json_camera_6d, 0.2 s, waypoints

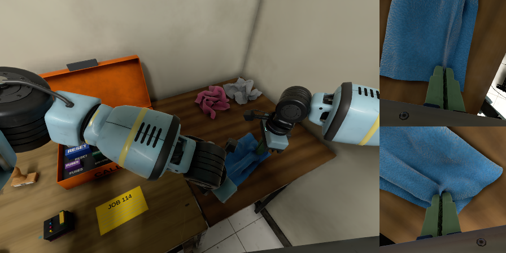R 236 81 575, -9 65 76, 14 -74 65, 2. L 85 169 495, 27 46 84, 60 61 -53, 2. Base. Head -6 49. Camera 1306, 0 -66 -75
{"right": {"position": [0.236, 0.081, 0.575], "rotation": [-0.987, -0.162, 0.022, 0.137, -0.744, 0.655], "gripper": 0.002}, "left": {"position": [0.085, 0.169, 0.495], "rotation": [0.755, -0.646, 0.111, 0.595, 0.606, -0.528], "gripper": 0.002}, "base": [0.000, 0.000, 0.000], "head": [-0.100, 0.850]}

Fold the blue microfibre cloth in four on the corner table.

{"right": {"position": [0.237, 0.080, 0.575], "rotation": [-0.987, -0.162, 0.023, 0.137, -0.744, 0.653], "gripper": 0.003}, "left": {"position": [0.085, 0.171, 0.498], "rotation": [0.755, -0.645, 0.112, 0.596, 0.605, -0.528], "gripper": 0.003}, "base": [0.000, 0.000, 0.000], "head": [-0.100, 0.849]}
